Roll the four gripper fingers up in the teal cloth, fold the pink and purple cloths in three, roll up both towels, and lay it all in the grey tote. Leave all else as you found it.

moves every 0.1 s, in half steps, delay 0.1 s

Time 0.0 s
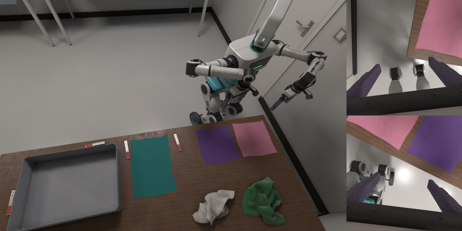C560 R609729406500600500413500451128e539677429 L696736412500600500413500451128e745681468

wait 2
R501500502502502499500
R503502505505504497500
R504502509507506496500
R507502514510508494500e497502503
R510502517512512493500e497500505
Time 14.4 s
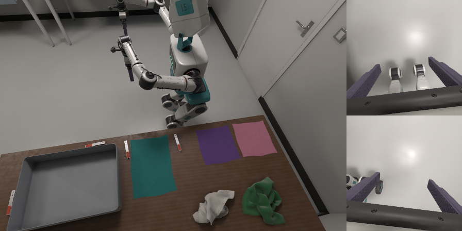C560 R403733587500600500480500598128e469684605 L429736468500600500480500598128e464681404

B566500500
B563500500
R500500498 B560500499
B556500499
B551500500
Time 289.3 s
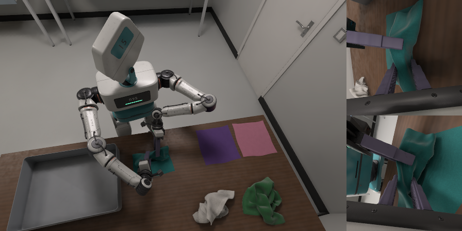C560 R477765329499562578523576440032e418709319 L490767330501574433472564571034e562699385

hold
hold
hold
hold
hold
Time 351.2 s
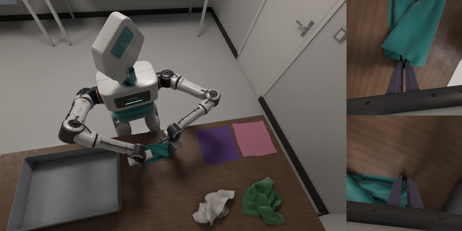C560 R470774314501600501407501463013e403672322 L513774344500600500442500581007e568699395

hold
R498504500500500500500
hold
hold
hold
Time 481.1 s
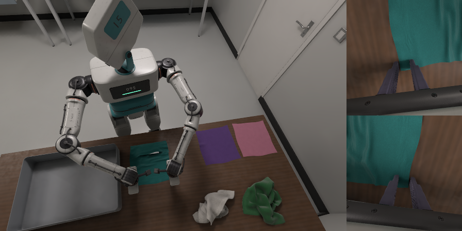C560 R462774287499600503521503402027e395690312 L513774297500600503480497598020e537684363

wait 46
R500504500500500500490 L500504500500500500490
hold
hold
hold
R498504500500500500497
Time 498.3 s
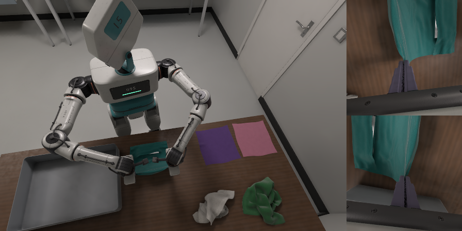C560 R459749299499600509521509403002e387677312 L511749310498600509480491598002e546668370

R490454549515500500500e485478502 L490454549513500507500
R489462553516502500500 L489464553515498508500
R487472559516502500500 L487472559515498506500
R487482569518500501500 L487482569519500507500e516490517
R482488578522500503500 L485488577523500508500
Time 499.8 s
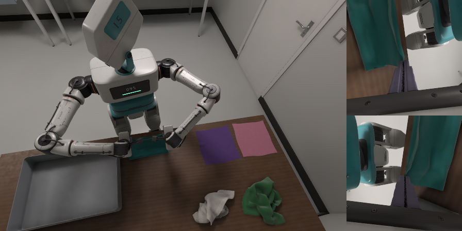C560 R449751349495584555517554418002e377687313 L500752360482584552483446582002e559673380

R492560541514500501500 L492562541514500503500e498536493
R493562537512500503500e501540504 L493562535514500503500
R495540521508500502500e501520502 L497538522
hold
hold
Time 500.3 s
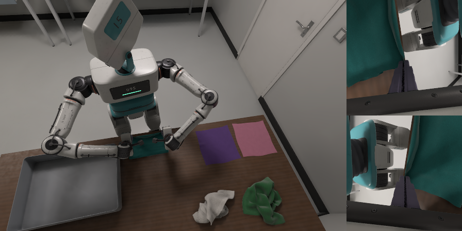C560 R447763357494578562516562423002e377694314 L499763367481579559484438577002e558680378

hold
hold
R500500500 L500500500
R499510504 L500510502
R498528508500500502500 L498528508500500498500
R499536510 L498536510
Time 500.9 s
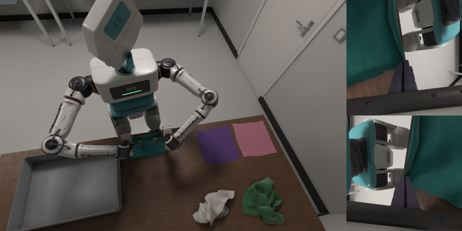C560 R447766357494579562516562423002e378696314 L498766368481579559484438577002e558681378

R498534508500498502500 L498534508500502498500
R499526506 L499526506
R499516506 L499516506
R499508504500500500510 L499510504500500500510
hold
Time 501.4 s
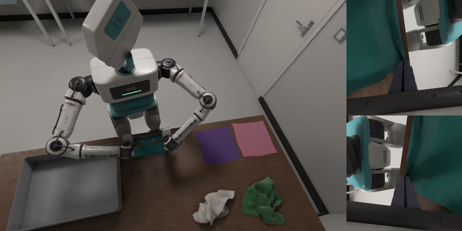C560 R446772359492579561516562423002e379699314 L498772370482579559484438577002e557685377

hold
R501504496
hold
hold
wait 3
R502492492496500499505 L502492492494500500505
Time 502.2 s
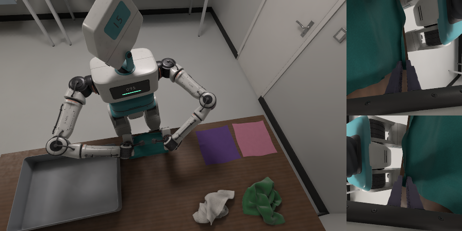C560 R446771359492578562516562423011e379699314 L498771370482578560484438577011e557685377

R503478488492502498509 L501480486492500500509
R505470487491502496500 L500470485490498499500
R508470485489502493515 L500468485488498499523
R511472482487502493500 L497472479485498500500
R514472477485502492515 L493474471483496502538e508472510
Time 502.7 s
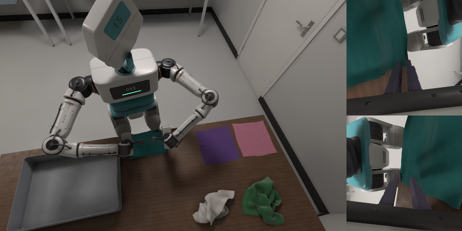C560 R448765356496583555517555418035e377694314 L498765366482583552483445582013e560679380

R519472472482504489500 L488474466479496503500e509470513
R524474471478504488515 L483474463474496504521e511474515
R529478468475504485500 L480476458472496505500e511480515
R531480467473504483515 L480478456472496505515e507482512
R531484469475504485500 L480484458470496503500e507482512
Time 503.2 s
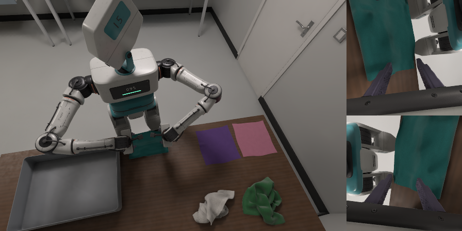C560 R454758348508592537519535408075e374686314 L494758356478592531481465592076e562672384

R530490472475502485516 L479492460470496503516e507486512
R529496474475502485500e503478497 L483496463472498503500
R527500476476502488516e505482497 L486500467472500503516
R529500476474500487500 L487500470471500501500
R525500482476500488500 L488500472473500501500
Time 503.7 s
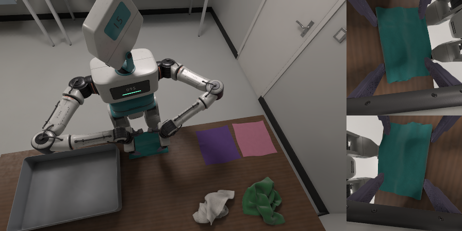C560 R462756340521597514520510403112e376682313 L489757346475597505480490597112e564670386

R516500487485500492500 L492500483483500502500
R505500495
hold
hold
R510526502500500502497 L492526500500500498497
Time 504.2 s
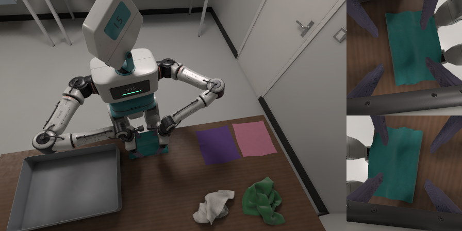C560 R465756338526597505521500402112e376682313 L488756343474597494480500598112e564669387

R517552504 L484550498501500496496
R516556504500500502500 L486556497
R512544503500500502500 L490546498e485518480
R506538501 L494538500
R502532500 L499530498
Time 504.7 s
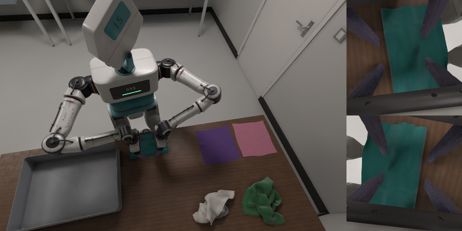C560 R469769339523597505521500402109e383688312 L485769342476597495480500598108e560675381

R500524500 L500524500
R500516500500500500481 L500516500500500500482
R500508498 L500508498
hold
hold
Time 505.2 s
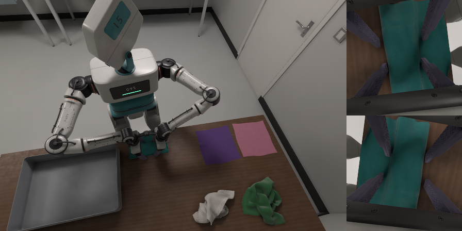C560 R469773339523597505521500402097e383691313 L485773342476597495480500598090e560677380

R500500500500502500460 L500500500500500500460
R500500500500502500460 L500500500500500500460
R499500498500500500490 L500502500500500500490
R501502496500500500490 L501502494498500500490
R500502498502500500490 L501500494498500500490
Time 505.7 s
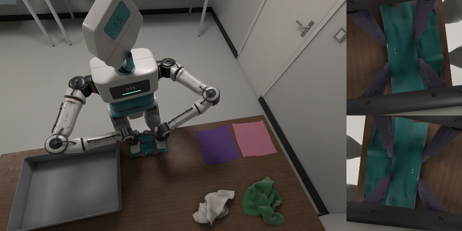C560 R469773340523597505520500402068e383691313 L484773343476597497480498598072e560677381

R501500494 L502498492496500499490
L501500496498500500490
hold
hold
hold
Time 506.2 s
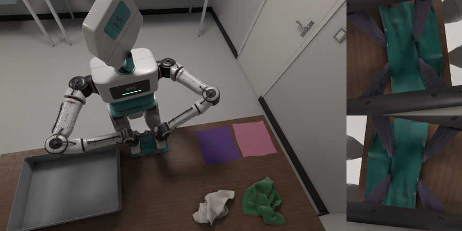C560 R469773340523597505520500402068e383691313 L484773343476597496480499598071e560677381

hold
hold
hold
L501506496496500499490
R500502500498500500490 L500502498498500500490
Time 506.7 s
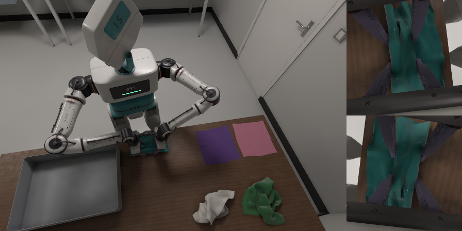C560 R469773339523597506520501402058e383691313 L484773342476597495480500598060e560677381

R500498500498500500490 L500500500500500500490
R500500500500500500490 L500500500500500500490
R500500500500500500490 L500500500500500500490
R500500502500500500490 L500498498500500500490
R500502500500500500490 L500498498
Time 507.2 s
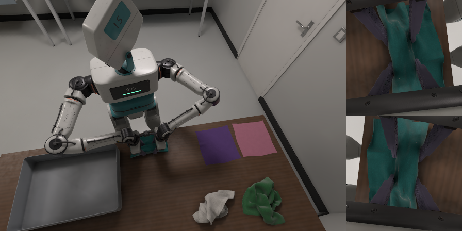C560 R469773339524597505520501402051e383691313 L484773342476597496481499598054e560677381

R500502500500500500490
hold
R500502498498500501490 L502500500500498498490
R500500498498500501490 L502500500500498500490
R500500500500500500490 L502500500500500500490
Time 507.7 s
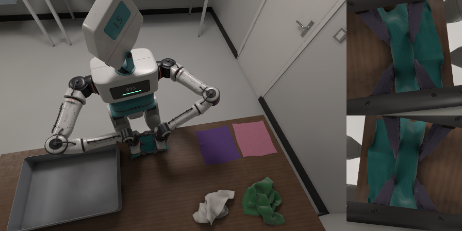C560 R469773339523597505520501402044e383691313 L484773342476597495480500598046e560677381

R500500500500500500500 L502500500500500500490
L500502500500500500490
L500502500502500500490
L500502502502500500490
R500502502500500500490 L500502502502500500490
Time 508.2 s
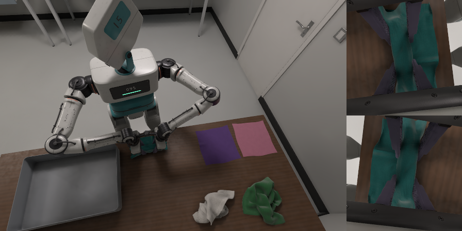C560 R469772339523597505520500402039e383691313 L485772342476597494480501598038e560677381

R500502502500498500490 L500502502502500500490
R500504500500498500490 L500502500500500500490
R500502500500500498490 L500502500500500498490
R500504500500500500490 L500502500502502499490
R500504500500498500490 L500502500502502500490
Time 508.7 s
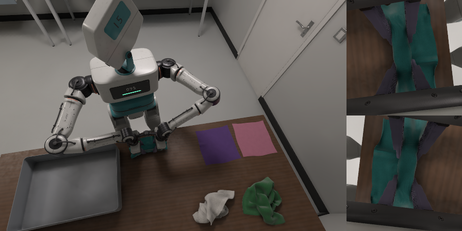C560 R469772339524597505520500402033e383691313 L485772342476597495480500598033e560677381

hold
L498502501500500500500
hold
hold
hold
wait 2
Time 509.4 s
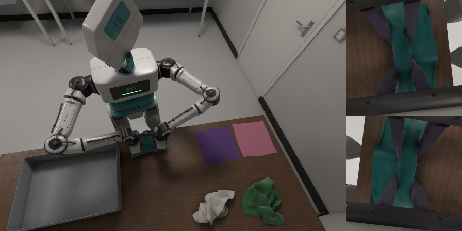C560 R469772339524597505520500402033e383691313 L485772342476597495479500598033e560677381

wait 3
R500488498 L499488498
R501472496 L499472496
R500464494 L500462494
R498462491 L498460491
R496460483 L496458484
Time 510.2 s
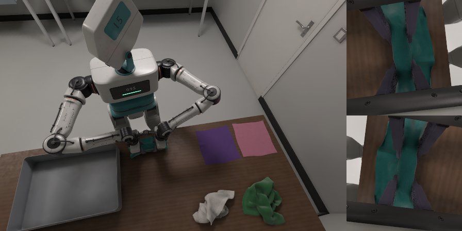C560 R469766338524597505520500402033e382687312 L485766341476597495479500598033e560674381

R496458476 L495456478
R494456467 L493454469e489474493
R491456463 L491454463
R490458456500500500500 L490456458
R491464454 L491462454
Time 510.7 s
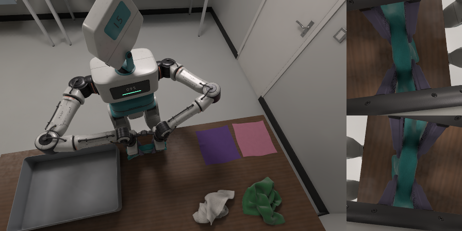C560 R467755330523597505520500402033e377681313 L483755333477597495479500598033e557668378

R490470448 L490468448
R489476444e483484504 L489474444
R490480440 L488478439
R491482438 L491478438
R492486449 L492482449
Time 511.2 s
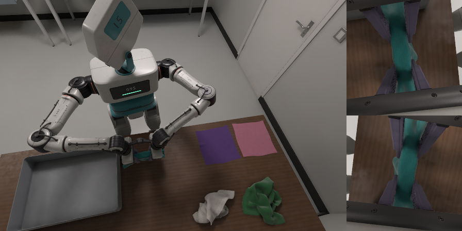C560 R464747315523597506520501402033e373678314 L480747318477597496480499598033e548668371

R494494467 L492490467e481496487
R495508497 L492504498
R494520523 L492518525
R491532543 L491530543
R491538551 L489536551
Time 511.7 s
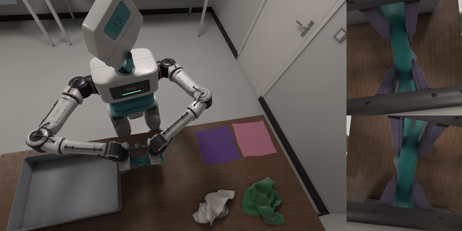C560 R462749312524597505520500402033e371680314 L478749316477597495479500598033e548669371

R490538549 L490536549
R491534543 L491532543e511508507
R492532539 L492530539e509504506
R493532537 L493530537e505506503
R493532535 L493530537e507508504
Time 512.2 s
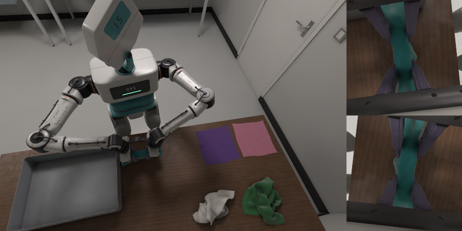C560 R460758325524597505520500402033e369684315 L476758328477597495479500598033e551671373

R493532535 L491530535e507508504
R493534535 L491532535
R493536535e506512500 L493534535
R494536533 L494536533
R492534531 L492532531
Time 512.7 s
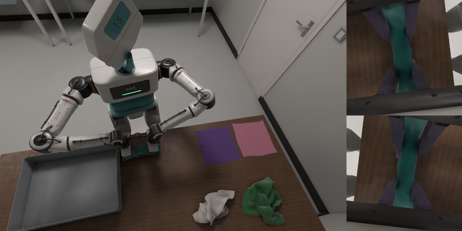C560 R458768334524597505520500402033e370688315 L474768337476597495480500598033e552675373

R495520519 L495520519
R498506508
hold
hold
hold
hold
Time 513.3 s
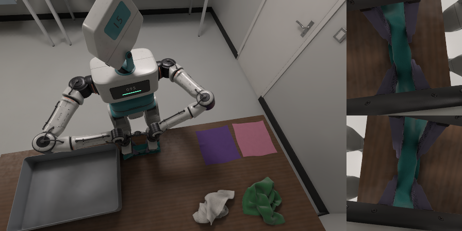C560 R457772337524597505520500402033e370690315 L473771341476597495480500598033e552676373

hold
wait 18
R500504500 L500502500
R500506500 L500506500
hold
R500506500502500500512 L500506500502500500512
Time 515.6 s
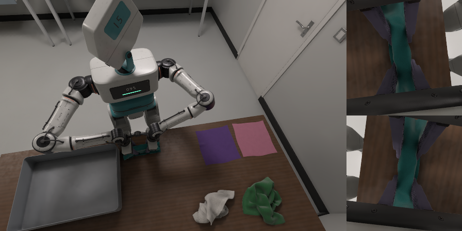C560 R457772337524597505520500402033e370690315 L473772341476597495480500598033e552676373

hold
hold
hold
hold
hold
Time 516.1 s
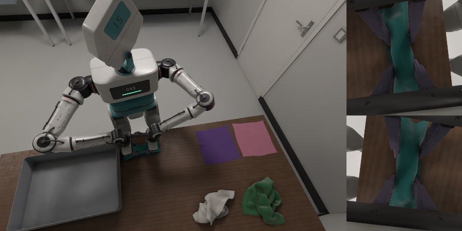C560 R457773337524597505520501402045e370690315 L473773341476597496480499598045e552677372

R500500500500500500510 L500500502500500500510
hold
R500500500500500500510 L500500500500500500510
R500500500
R500498500500500500509 L500498498500500500510
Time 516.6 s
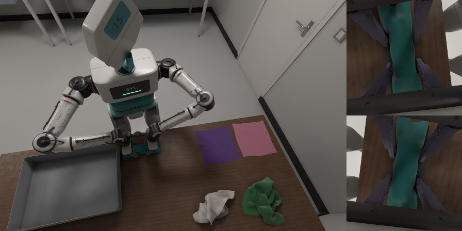C560 R457773337524597505520501402065e370690315 L473773341476597496480499598065e552677373

hold
R500498500500500500510 L502498500498500500509
hold
R500496500500500500506 L500498500500500500507
R500486500 L500486500
